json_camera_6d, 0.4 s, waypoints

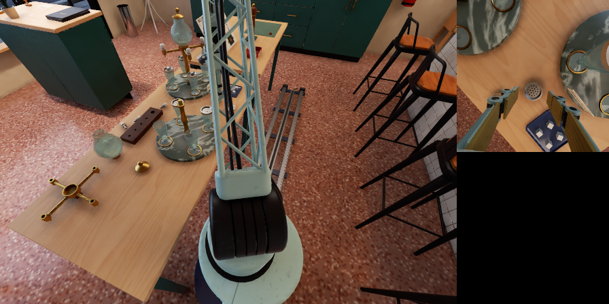R -72 -360 1125, 0 63 78, -38 -72 58, 76. Base. Camera 727, 0 -62 -78
{"arm": {"position": [-0.072, -0.360, 1.125], "rotation": [-0.927, 0.290, -0.238, -0.375, -0.721, 0.582], "gripper": 0.076}, "base": [0.000, 0.000, 0.000]}

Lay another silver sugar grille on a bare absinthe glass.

{"arm": {"position": [-0.072, -0.335, 1.157], "rotation": [-0.927, 0.292, -0.235, -0.375, -0.724, 0.579], "gripper": 0.076}, "base": [0.000, 0.000, 0.000]}
